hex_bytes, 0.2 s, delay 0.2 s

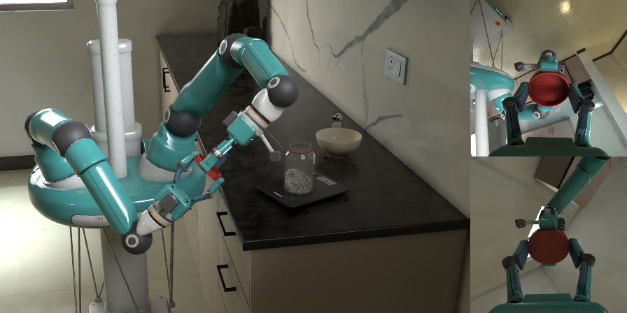R -63 553 1321, 70 -70 14, -69 -62 37, 70. L -56 546 1321, -70 71 -14, -18 -35 -92, 70. Camera 770, 0 37 93, 100 0 0

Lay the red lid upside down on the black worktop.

7FF8078008057F48010EA800800800800800800501
